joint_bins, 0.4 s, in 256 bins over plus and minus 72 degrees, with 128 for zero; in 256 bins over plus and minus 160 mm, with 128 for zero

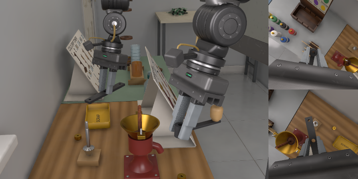R joints 97 27 -102 105 -68 -7 -49, 558 -143 240, 23 16 -96, 58 -82 0, 24. L joints 124 40 -124 133 -68 -9 9, 477 296 317, 35 7 -94, 19 -98 0, 23. Torso joints 776. Base. Camera 683 793 618, -21 -90 -38, -97 24 -3

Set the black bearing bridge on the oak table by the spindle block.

108 129 123 112 140 107 140 0 128 128 128 128 128 128 128 0 128 128 128 128
